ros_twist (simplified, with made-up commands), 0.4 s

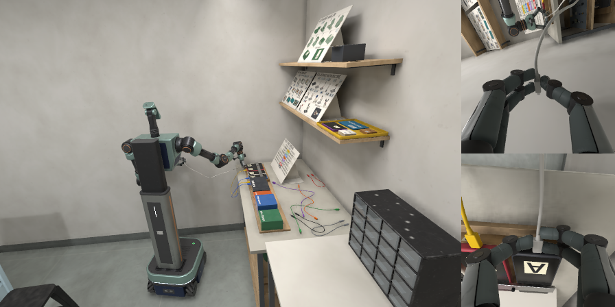R 525 -590 853, 1 -21 -98, 95 30 -5, 5, tips 0 -13 129, 12 8 130, -12 10 131. L 497 -11 942, 29 -96 2, 30 7 -95, 2, tips 0 10 146, 12 -10 147, -12 -9 147. Base. Camera -1553 -856 1800, 92 17 -35, 15 -99 -8

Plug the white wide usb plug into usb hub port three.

right_twist: {linear: {x: -0.003, y: 0.019, z: -0.004}, angular: {x: 0.02, y: -0.10, z: 0.00}}
right_gripper: {position: 0.000}
right_thumb: {thumb_x: 0.000, thumb_y: 0.000, thumb_z: 0.000}
right_index: {index_x: 0.000, index_y: 0.000, index_z: 0.000}
right_middle: {middle_x: 0.000, middle_y: 0.000, middle_z: 0.000}
left_twist: {linear: {x: 0.000, y: -0.003, z: 0.000}, angular: {x: 0.00, y: 0.00, z: 0.00}}
left_gripper: {position: 0.000}
left_thumb: {thumb_x: 0.000, thumb_y: 0.000, thumb_z: 0.000}
left_index: {index_x: 0.000, index_y: 0.000, index_z: 0.000}
left_middle: {middle_x: 0.000, middle_y: 0.000, middle_z: 0.000}
cmd_vel: {linear: {x: 0.000, y: -0.001}, angular: {z: -0.001}}
